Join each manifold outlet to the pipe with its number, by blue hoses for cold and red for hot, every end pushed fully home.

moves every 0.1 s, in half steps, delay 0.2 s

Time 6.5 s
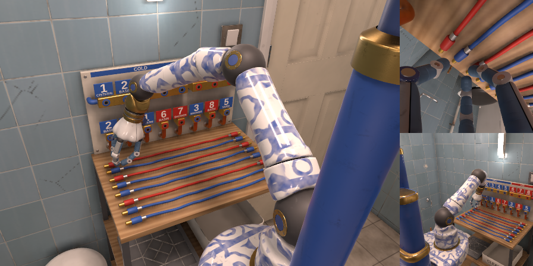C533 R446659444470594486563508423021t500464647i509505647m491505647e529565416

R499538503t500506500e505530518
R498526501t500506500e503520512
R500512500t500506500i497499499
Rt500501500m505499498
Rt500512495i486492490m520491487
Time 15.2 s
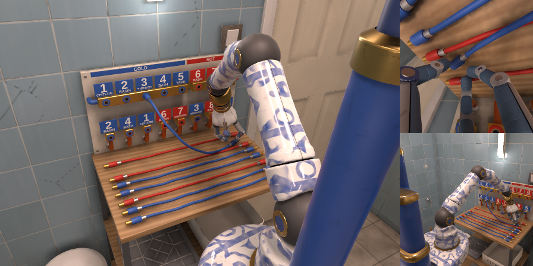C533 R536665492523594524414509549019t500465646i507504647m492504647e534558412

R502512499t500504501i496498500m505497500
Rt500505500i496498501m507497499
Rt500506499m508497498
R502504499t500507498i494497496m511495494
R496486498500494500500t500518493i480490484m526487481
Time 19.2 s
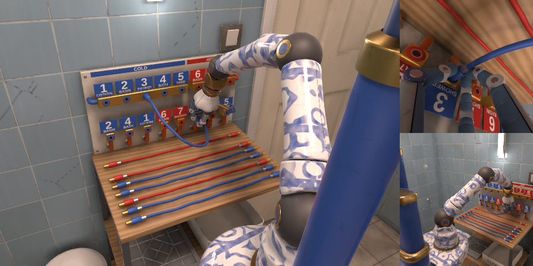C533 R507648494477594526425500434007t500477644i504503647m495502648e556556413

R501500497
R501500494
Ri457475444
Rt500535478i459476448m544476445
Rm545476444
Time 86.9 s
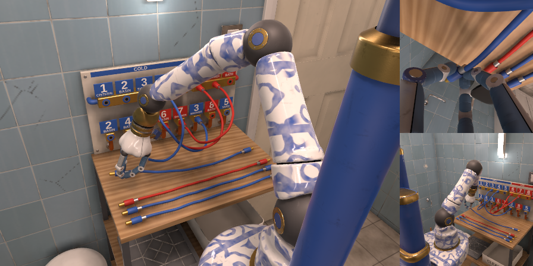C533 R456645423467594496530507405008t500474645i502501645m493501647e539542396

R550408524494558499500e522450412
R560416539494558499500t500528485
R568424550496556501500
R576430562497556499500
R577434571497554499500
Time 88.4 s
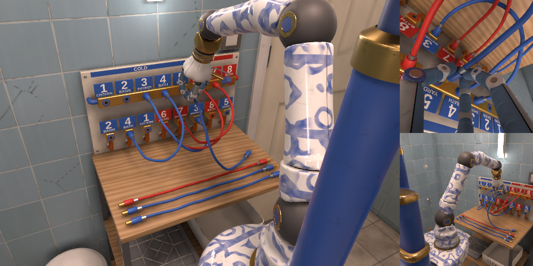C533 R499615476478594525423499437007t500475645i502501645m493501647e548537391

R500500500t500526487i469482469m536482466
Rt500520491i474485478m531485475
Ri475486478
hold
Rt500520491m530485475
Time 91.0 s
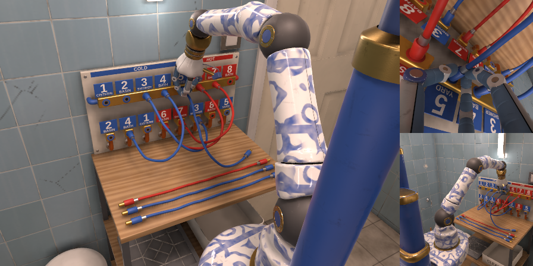C533 R493616486479595524424499435006t500477644i503502646m495502647e544544400

Rm544476443
hold
Rt500519490i468481466m535481464
Rt500484500i498499496m504499495
Rt500476498i509505501m494505499
Rt500477498m495506500
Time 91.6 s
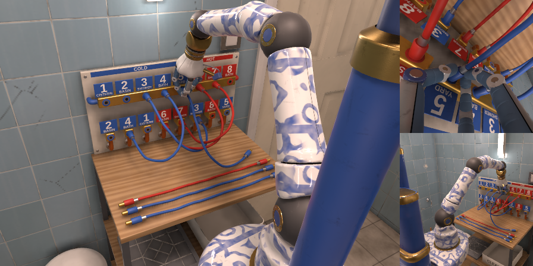C533 R493616486479595524424500435008t500474644i503501645m493501647e544543400

Rt500484500
Rt500501502
Rt500507503
Rt500509503
hold
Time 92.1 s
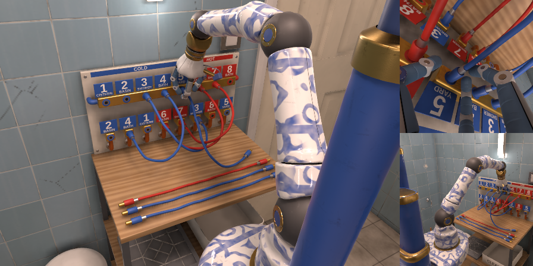C533 R493616486479595524424499435032t500455645i512507647m489506647e545543400

hold
hold
hold
R511474488500502500500
R527448476500506500500
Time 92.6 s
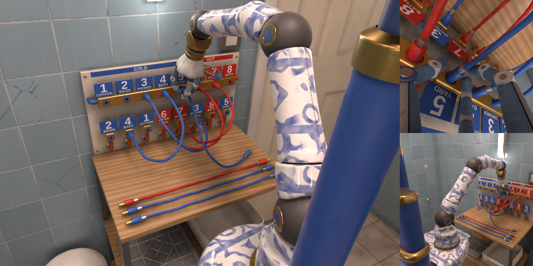C533 R493616486479595524424499435028t500460646i512507647m489507647e545543400

R556438464500516500500
R582448461500526500500
R602466462499532498500
R612486465499532498500
R615506470501532497500
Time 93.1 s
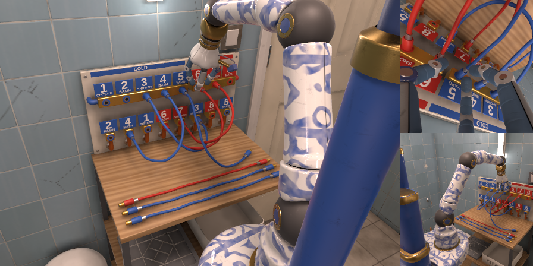C533 R513603476484594529412500452028t500460646i512507647m489507647e551533385

R616522474501532497500
R611540482499532498500
R606556488499532498500
R598572494499532498500
R584586498501532497500
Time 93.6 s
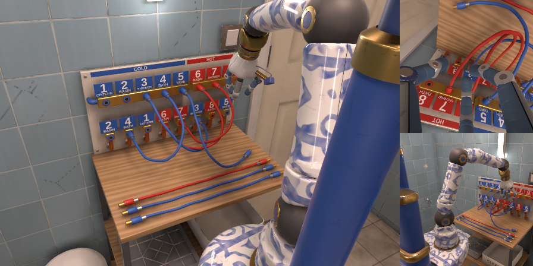C533 R541611471493594532403500477028t500460646i512507647m489507647e555529373

R559602505501532497500
R533612509501532497500
R500618510501532497500
R475614510501530497500
R460596508501524497500
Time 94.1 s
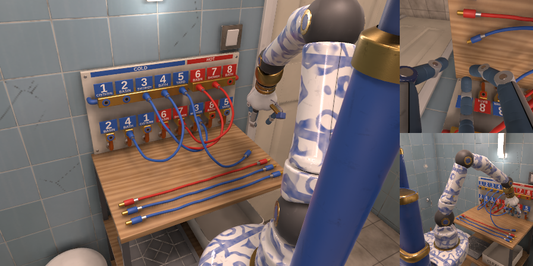C533 R554639472504594533400502507028t500460646i512507647m489507647e556533385

R459572504502518499500
R472538502
R490512500500502500500
hold
R500500500
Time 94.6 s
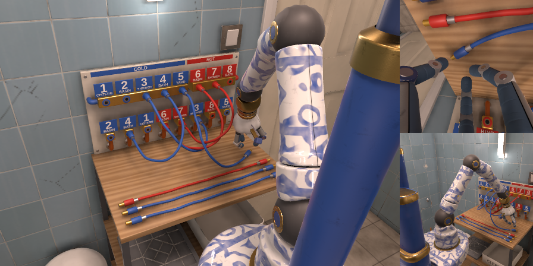C533 R547654473509594532402503520028t500460646i512507647m489507647e548539394

R500504500t500502500i497499500m503498500
R500520500t500505500i495498500m505497500
R502538499
R502550499t500505500i495497500m505497500
R503548498t500505501i495497500m504497500
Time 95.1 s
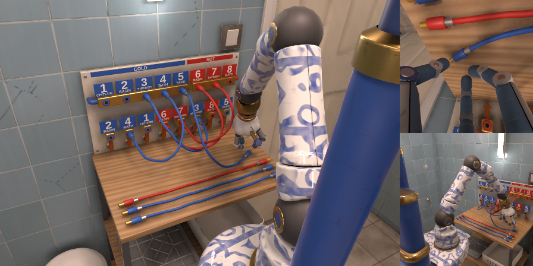C533 R547659473509594532402503520021t500464646i509505647m492505647e547541397

R501538497t500505500
R501526497t500505500i496498499m503499499
R502514499t500506500
hold
Rt500505498i494496497m512496494
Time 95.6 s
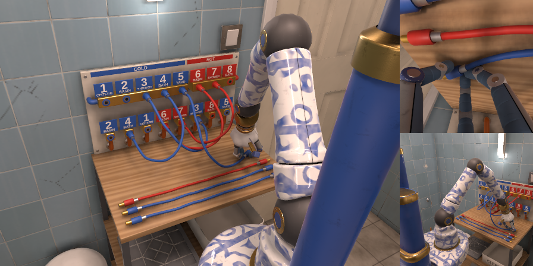C533 R547667473509594532402503520012t500472647i503503646m491503649e545545401

R501502502500500500500t500518493i480487485m527487482
R508478504501494502500t500528485i469481470m538480466
R516452506502484503500t500531483i465480464m540479460
R517440508503468508500t500525487i470484472m535482468
R512442514503454512500t500521490i474486478m531484474
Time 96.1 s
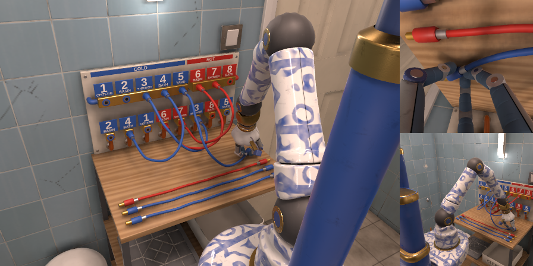C533 R549661474505594534401501512007t500475646i503501646m493501648e550542399

R508446526503446515500t500522490i472485476m533483472
R503450537501444516500t500525487i469483471m536482467
R496456551499444516500t500528485i467482467m539480463
R487464562499446516500t500529484i466481464m540480460
R474478576499446516500
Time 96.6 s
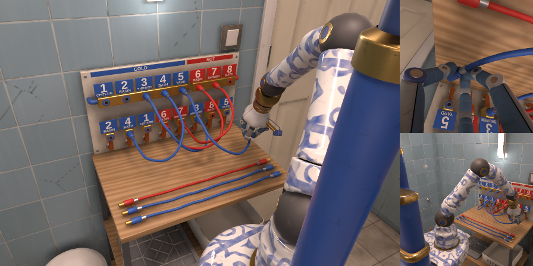C533 R549649481480593531406490468007t500475646i503501646m493501648e576544397

R468494580497452514500i466481465
R469512567498468508500
R473520550501486504500
R484512526502496503500
hold
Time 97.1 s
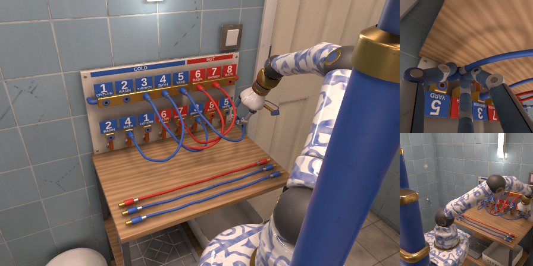C533 R541648499462591518424481438007t500475645i503501646m493501648e583564413

R500500500t500524488i470484473m535482469
Rt500520491i474486478m531484474
R498500501500498500500t500524488i470484473m535482469
R494496509500486500500t500528485i467482467m538480463
R487494516500478500500i466481466m539480462
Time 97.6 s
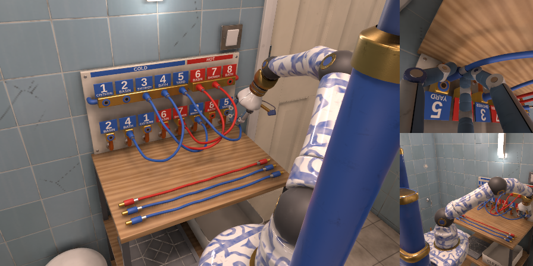C533 R540649500461591518426481436007t500475645i503501646m493502648e583565414

R487496516500484500500m539480461
R492498513
R493500512
R493500515
R494500516
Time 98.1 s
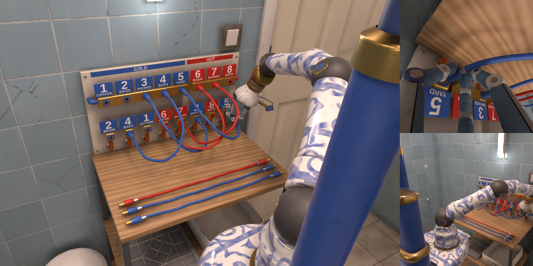C533 R538648504460591514432480429007t500475645i503501646m493501648e581570418

R494500516t500530483i464480462m540479458
R490500521t500533480i461478455m543477451
R489500522t500536476i459477448m545476443
R488498528503500501500t500537475i458476445m545475440
R484500533
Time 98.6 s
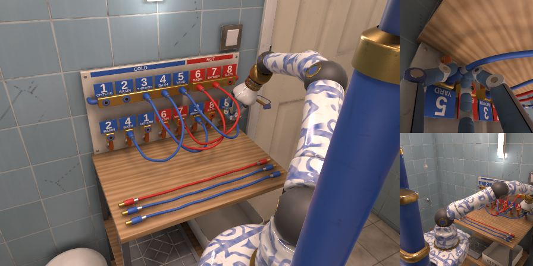C533 R537648507460591513432480430007t500477644i504502646m495503648e578574421

R486502526
R487500521t500534478i457474444
R492500510
R497500499
R499500496
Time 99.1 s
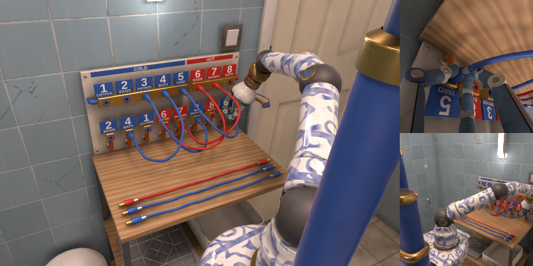C533 R536648508460591513431480430006t500479643i504504646m495504648e577575422

R501500494
R499500496t500535477
R499500496t500533479i459476449m544474444
hold
Rt500535477i458475445m545474440
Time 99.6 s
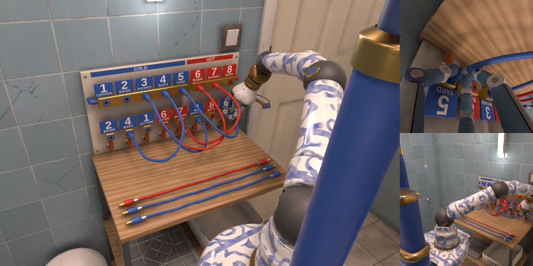C533 R536648507460590514432481429006t500478644i503502646m494503648e578573421

Rt500520489i467481466m537479463
Rt500485500i498499496m505498496
Rt500476499i509505501m494504501
Rt500476498m497504500
Rt500483499
Rt500500502m498501499
Rt500507503m498501499
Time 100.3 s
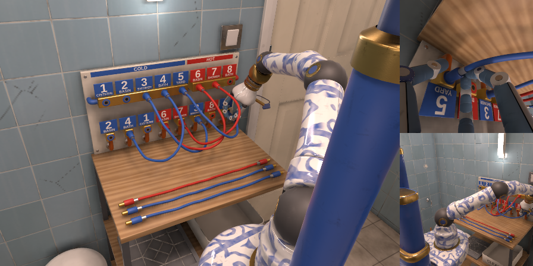C533 R537649507460590514432481429029t500454643i510505646m491505648e579573421

Rt500509503
Rt500505502
hold
hold
hold
